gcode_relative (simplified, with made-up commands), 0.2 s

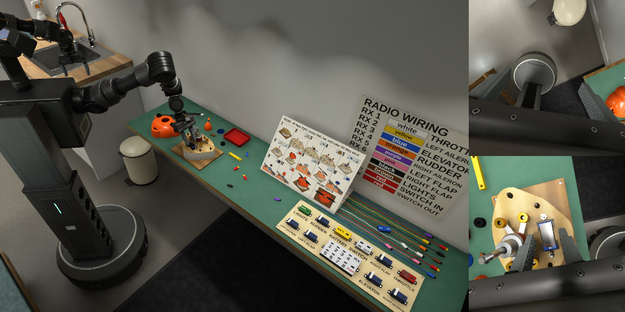R 61 -656 103, -28 -25 -93, -67 74 0, 38. L 484 -41 289, 0 0 -100, 0 -100 0, 110. Base. Camera -1130 -759 1113, 72 -8 -69, -10 -99 0

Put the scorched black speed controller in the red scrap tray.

T1 G91 G1 X-0.3 Y0.1 Z-16.1
